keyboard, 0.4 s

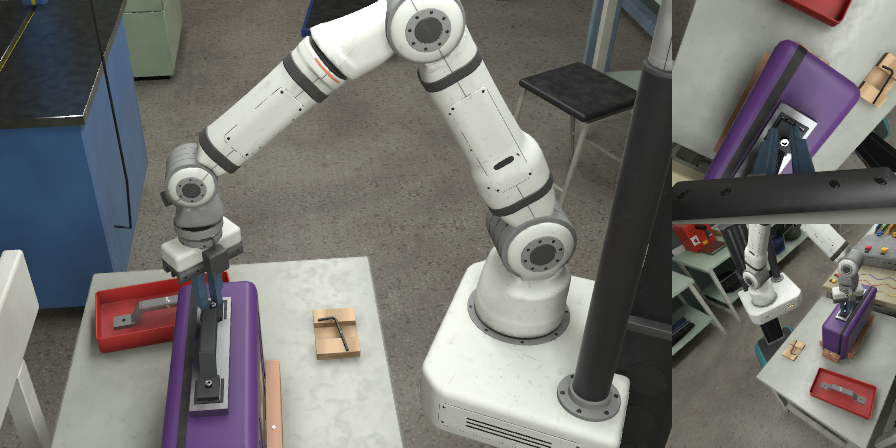R -206 820 943, 0 100 0, 75 0 66, 13. Base. Camera 1793, -1 59 81, 100 2 0

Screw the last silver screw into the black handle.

> a1 s3 q23 x13
